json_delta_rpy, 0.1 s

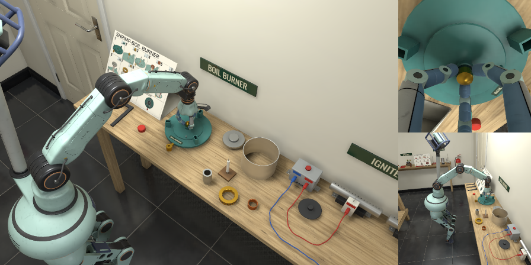R 598 -33 58, 0 -1 -100, -99 -15 0, 26, tips 0 -19 146, 18 11 146, -19 11 146. Base. Camera -105 -920 1330, 42 49 -76, 76 -66 0

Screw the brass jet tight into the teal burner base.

{"arm": {"position": {"x": -0.4, "y": 0.3, "z": -0.1}, "rotation": {"roll": 0.0, "pitch": 0.0, "yaw": 2.7}}}
